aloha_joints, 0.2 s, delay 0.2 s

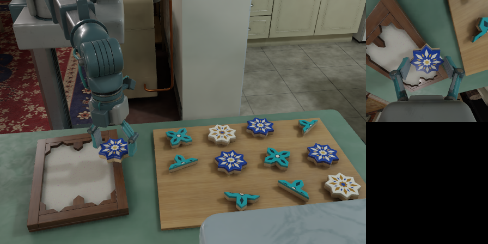R joints -17 89 113 80 0 -89 44, 673 195 77, 0 0 -100, 44 90 0, 77. Torso joints 545. Camera 1363 269 637, -80 10 -59, 13 99 0
[-0.303, 1.554, 0.113, 0.080, 0.003, -1.552, 0.762, 0.81, 0.545]

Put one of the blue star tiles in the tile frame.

[-0.162, 1.546, 0.077, 0.045, -0.001, -1.546, 0.788, 0.70, 0.545]
